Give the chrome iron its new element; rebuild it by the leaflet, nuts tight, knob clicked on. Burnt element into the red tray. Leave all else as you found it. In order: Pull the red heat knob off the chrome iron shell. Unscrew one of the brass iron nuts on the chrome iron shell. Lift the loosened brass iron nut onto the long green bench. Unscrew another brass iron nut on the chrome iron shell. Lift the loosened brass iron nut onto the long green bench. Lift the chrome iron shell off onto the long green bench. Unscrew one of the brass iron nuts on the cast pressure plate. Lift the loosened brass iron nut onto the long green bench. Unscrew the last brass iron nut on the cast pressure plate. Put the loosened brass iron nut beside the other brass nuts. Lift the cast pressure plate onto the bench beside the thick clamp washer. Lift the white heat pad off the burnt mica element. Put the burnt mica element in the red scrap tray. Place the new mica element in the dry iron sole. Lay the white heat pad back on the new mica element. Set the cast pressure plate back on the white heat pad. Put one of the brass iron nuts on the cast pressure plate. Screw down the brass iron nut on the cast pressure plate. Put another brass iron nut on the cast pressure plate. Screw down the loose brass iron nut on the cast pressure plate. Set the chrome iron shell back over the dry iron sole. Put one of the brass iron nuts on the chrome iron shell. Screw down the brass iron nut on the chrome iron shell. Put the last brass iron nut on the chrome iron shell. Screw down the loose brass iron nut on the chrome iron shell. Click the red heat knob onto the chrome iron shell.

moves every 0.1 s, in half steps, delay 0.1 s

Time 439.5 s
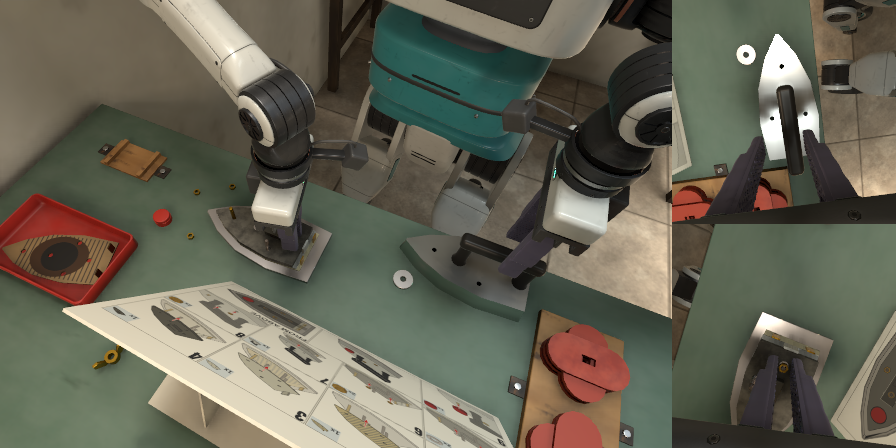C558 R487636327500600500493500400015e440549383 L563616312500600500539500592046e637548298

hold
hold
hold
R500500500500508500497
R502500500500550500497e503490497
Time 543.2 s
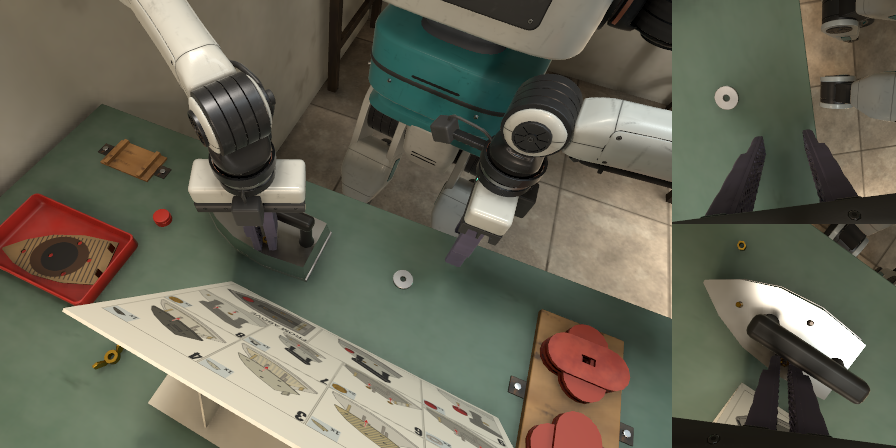C558 R478632323500600504600500503010e439551384 L552632324500600500540500592046e618551291

R498500500500508502500
R496500501500548502497
R494500501500592500497
R492500502500614500497
R493500504500608500506
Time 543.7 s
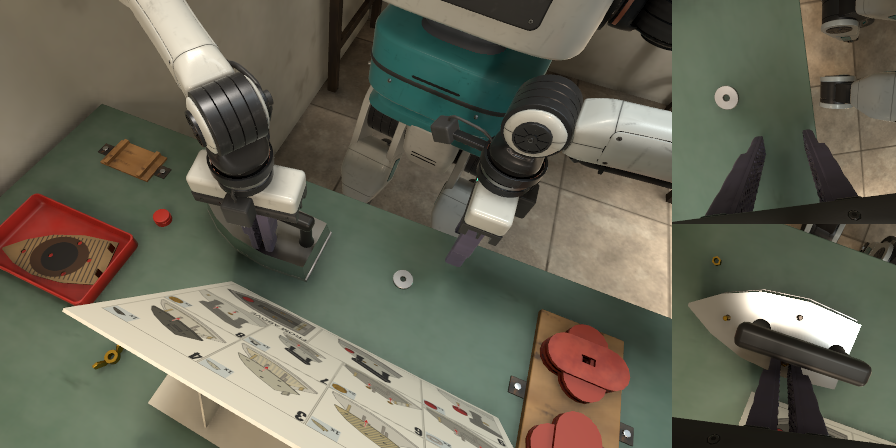C558 R477632323501600504594500467009e439550384 L552632324500600500540500592046e618551291

R495500503500566500500
R498500500500514500500e500494500
R500500498500454500500
R503500497500406500500
R506502499500388502500
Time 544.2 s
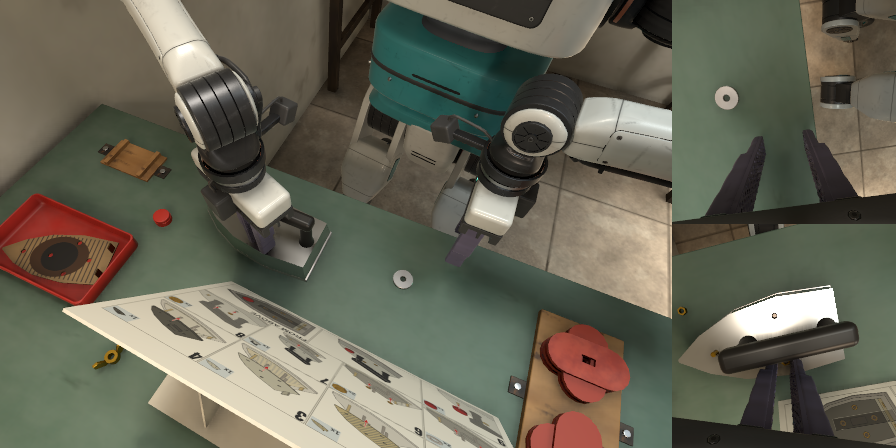C558 R476632323503600503577500436015e438550386 L552632324500600500540500592046e618551291

R507500496500392500492
R506500499500432500500e507494492
R500500500500476500500
hold
R498500500500510500500
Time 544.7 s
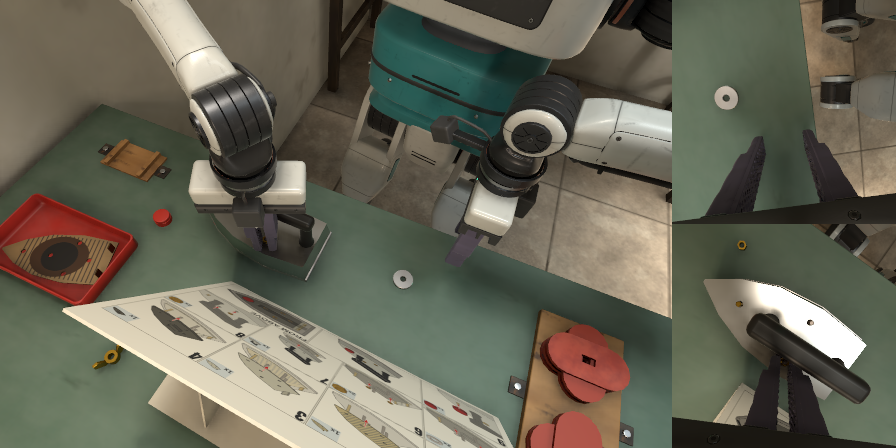C558 R478632323500600504600500503010e440550383 L552632324500600500540500592046e618551291

R496500501500550500497
R494500501500594500497
R493500504500614500497
R493500504500608502506
R497500503500566502500
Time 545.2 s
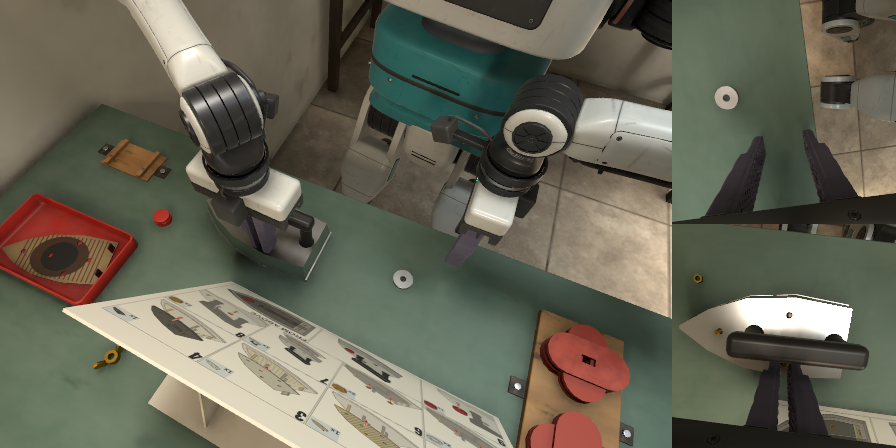C558 R477632323503600503585499447009e438550385 L552632324500600500540500592046e618551291

R498500500500514500500
R502500500500454500500
R503500497500408500500e508500488
R507500496500388500500
R508500498500392500492
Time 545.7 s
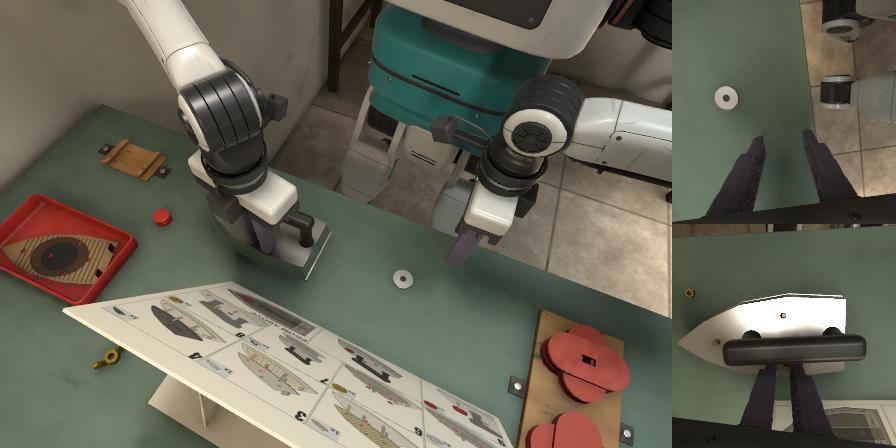C558 R477632323502600503588500452015e438550385 L552632324500600500540500592046e618551291

R504500499500432500500
R500500500500476500500
R500500500
R498500500500508500500
R496500501500550500500
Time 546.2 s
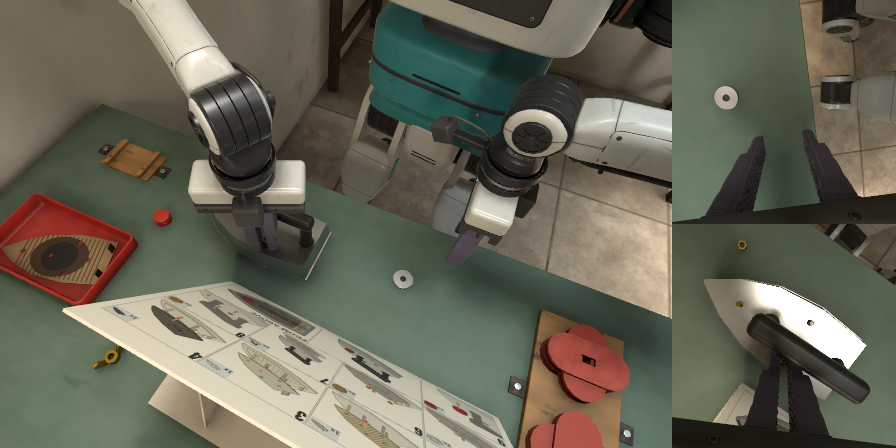C558 R478632323500600504600500503010e439551384 L552632324500600500540500592046e618551291

R494500501500594500496e497494505
R493500504500614500500
R493500504500608500510
R497500503502566502506
R498500500502514502500
